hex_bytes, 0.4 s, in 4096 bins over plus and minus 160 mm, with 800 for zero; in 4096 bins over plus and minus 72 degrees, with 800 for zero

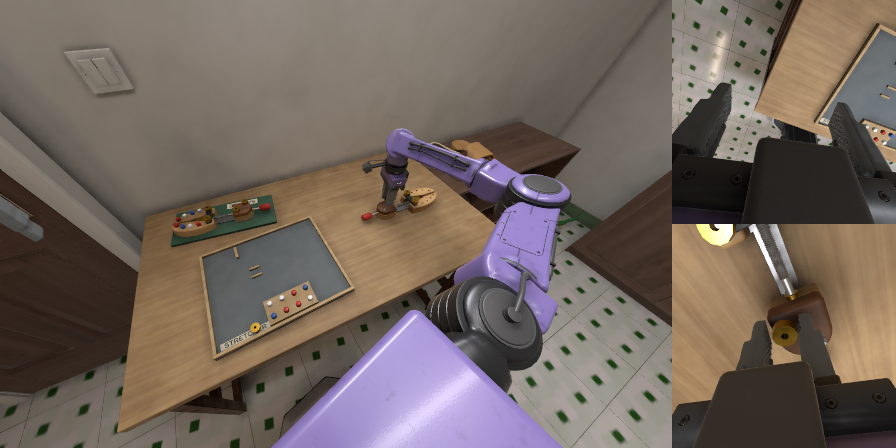R 183 538 590, 0 100 0, 20 0 -98, 29. L -533 281 198, 0 100 0, 78 0 63, 94. Base. Head -39 49. Camera 597, 0 75 66, 100 0 0

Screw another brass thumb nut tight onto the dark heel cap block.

80380780080280132FB24800800800800800800000800800800800800
